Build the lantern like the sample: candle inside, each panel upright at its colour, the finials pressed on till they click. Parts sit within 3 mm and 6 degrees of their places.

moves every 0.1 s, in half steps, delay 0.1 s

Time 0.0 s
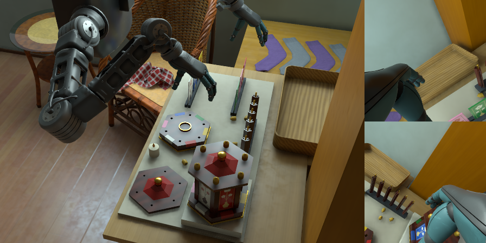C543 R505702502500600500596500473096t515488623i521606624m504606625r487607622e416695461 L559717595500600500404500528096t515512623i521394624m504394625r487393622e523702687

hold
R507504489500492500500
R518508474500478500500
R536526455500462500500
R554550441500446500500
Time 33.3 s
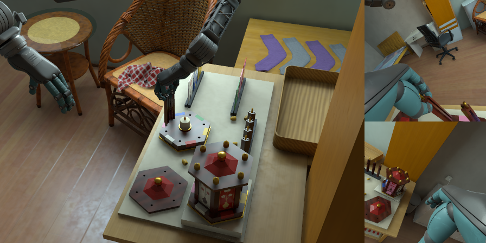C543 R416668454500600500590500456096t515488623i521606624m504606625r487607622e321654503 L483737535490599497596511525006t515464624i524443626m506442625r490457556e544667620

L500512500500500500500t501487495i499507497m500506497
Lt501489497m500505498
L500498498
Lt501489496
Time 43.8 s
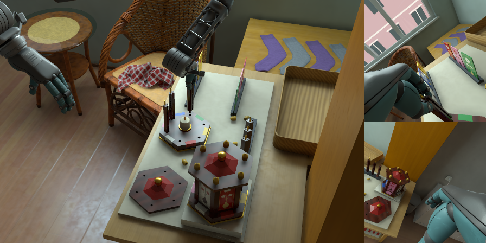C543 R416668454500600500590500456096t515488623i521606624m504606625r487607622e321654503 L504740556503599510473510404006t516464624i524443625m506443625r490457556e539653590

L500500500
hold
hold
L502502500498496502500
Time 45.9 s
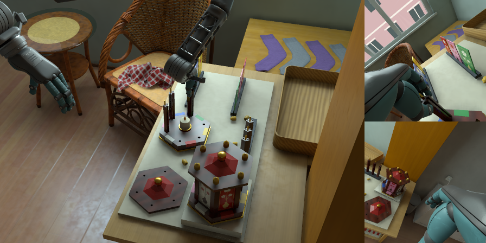C543 R416668454500600500590500456096t515488623i521606624m504606625r487607622e321654503 L504747556501600508474508404014t515468624i524439625m506439625r490457556e538656590

L500458500r500501505
L500448498r500501505
L502448496500496500500r500501505
L513456489502476500500i499499500r500501505
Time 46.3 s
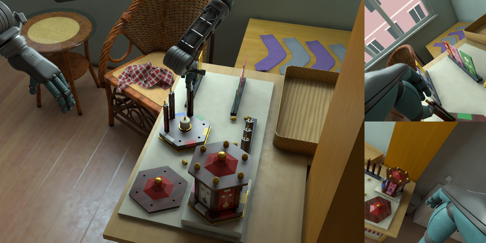C543 R416668454500600500590500456096t515488623i521606624m504606625r487607622e321654503 L504738556501600508475508404017t515470624i524437625m506437625r490458561e540653591

L528464478502456500500r500501504
L550474460500440500500e509488509
L565482446500430498500r500501501
L576488439502426498500
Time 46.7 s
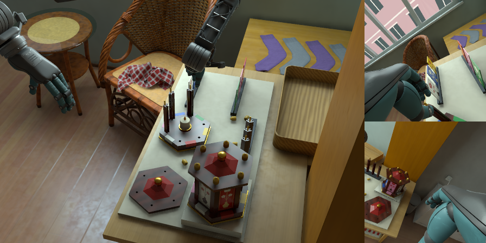C543 R416668454500600500590500456096t515488623i521606624m504606625r487607622e321654503 L512731549498600508510508401018t515470624i523436625m506437625r490459565e542650594

L576494441502426500500
L573500442500426500500
L573502442500428498500e486506481
L569504446500428498500
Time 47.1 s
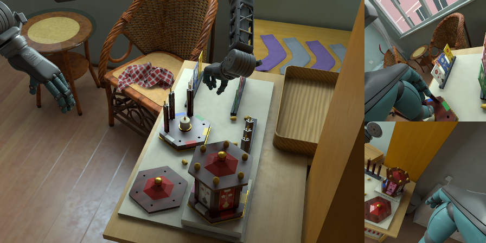C543 R416668454500600500590500456096t515488623i521606624m504606625r487607622e321654503 L528730536493599507561510422018t515470624i523436625m506437625r490460566e541652593

L565504448498426498500
L560508455498426498500
L558508459500428498500
L552508462500426500500
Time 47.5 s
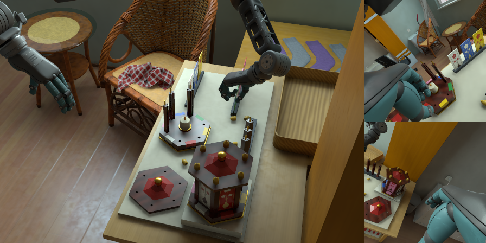C543 R416668454500600500590500456096t515488623i521606624m504606625r487607622e321654503 L541730525491600503593510466018t515470624i523436625m506437625r490460566e537654588

L545508466498426500500
L541510474498426498500e525502536
L534510479500428498500e533498555
L528508482498428498500e542500574
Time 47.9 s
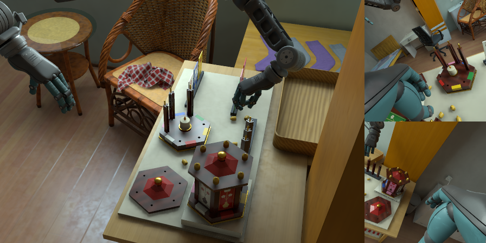C543 R416668454500600500590500456096t515488623i521606624m504606625r487607622e321654503 L551732518490600498597510521018t515470624i523436625m506437625r490460566e538656590

L521508486498426500500e540502586
L515508493498426500500e538498592
L508508497498426500500e532492589
L502508502498428500500e526484587
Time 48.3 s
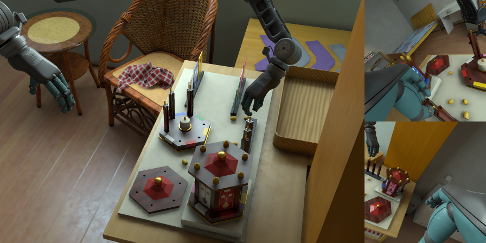C543 R416668454500600500590500456096t515488623i521606624m504606625r487607622e321654503 L555734514493600493572510569018t515470624i523436625m506437625r490460566e546656606

L497508506498432500500e521478574
L493504505496444500500e517476552
L494502503498458500500
L496502502498478500500
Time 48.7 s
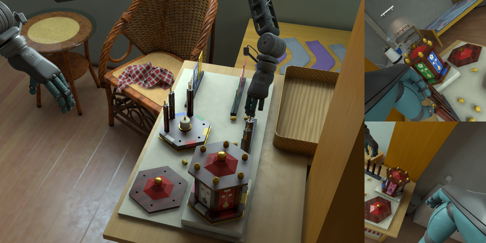C543 R416668454500600500590500456096t515488623i521606624m504606625r487607622e321654503 L555736515497599490533511594018t515470624i523436625m506437625r490460566e550652620

hold
hold
hold
L498508502500498500500
L498518502
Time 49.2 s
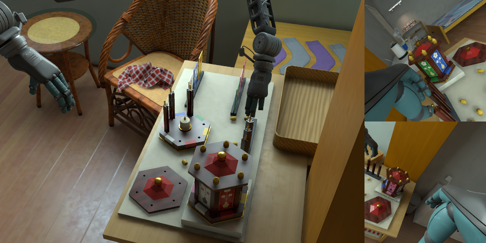C543 R416668454500600500590500456096t515488623i521606624m504606625r487607622e321654503 L555736515497599489527511595018t515470624i523436625m506437625r490460566e551650622

L498532502502498500500
L500542500
L500548500
L500546500
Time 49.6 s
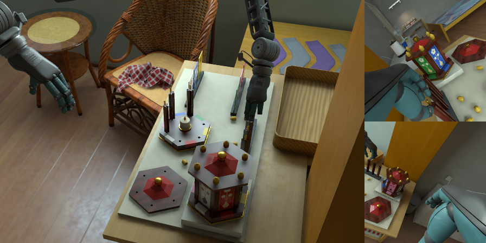C543 R416668454500600500590500456096t515488623i521606624m504606625r487607622e321654503 L555742516498599490526510596018t515470624i523436625m506437625r490460566e550654621

L500528500
hold
L502500500
hold
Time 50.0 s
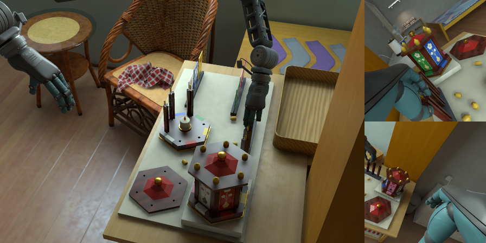C543 R416668454500600500590500456096t515488623i521606624m504606625r487607622e321654503 L555748515497599490526511596018t515470624i523436625m506437625r490460566e548658619

Lt500496500i500504500m500505500
L500502500498498500500
L502502500t500496500i500504500m500505500
L500502502498498502500t500496500i500504500m500505500
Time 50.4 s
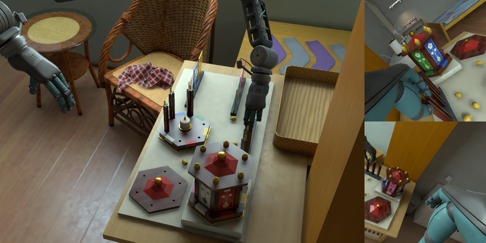C543 R416668454500600500590500456096t515488623i521606624m504606625r487607622e321654503 L555749516498599489525511596011t515466624i523440625m506441625r490460566e548658619

L500500500t500501500i500504500m500501500
Li500505500
Lt500495499i500501500m500503499
Lt501487496i499502498m499506497r500499498
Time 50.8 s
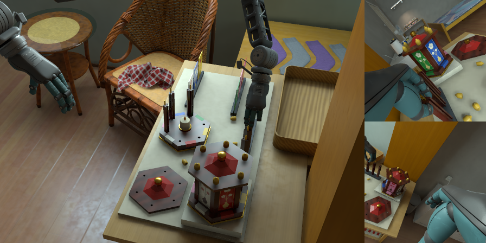C543 R416668454500600500590500456096t515488623i521606624m504606625r487607622e321654503 L555749515497599488524512596010t515468624i524443626m506443625r490460566e548659620

Lt502481494i499505497m499508496r500500497
Li499507497m499508496r500500497
L500498500r500500497
L500486500r500500497
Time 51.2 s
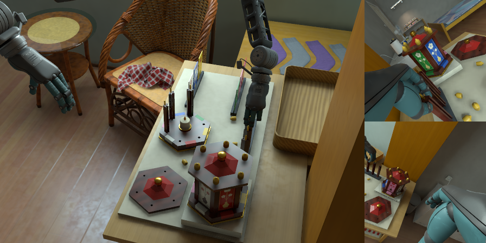C543 R416668454500600500590500456096t515488623i521606624m504606625r487607622e321654503 L555749516497599488524512596006t516464624i524442625m506444625r490460563e548659620

L502472500r500500497e512472501
L502464500r500499497e511470507
L500462500
L491456505r500499498
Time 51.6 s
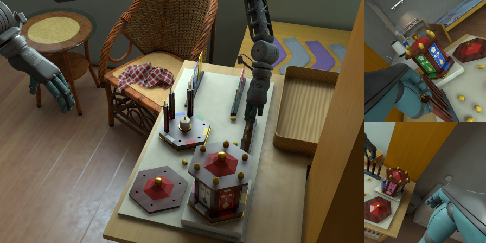C543 R416668454500600500590500456096t515488623i521606624m504606625r487607622e321654503 L555743516497599488524512596006t516464624i524443625m506444625r490459559e550655621

L483444509
L462436521t501485494r500499498
L437436532500502500500
L412452536e511444531
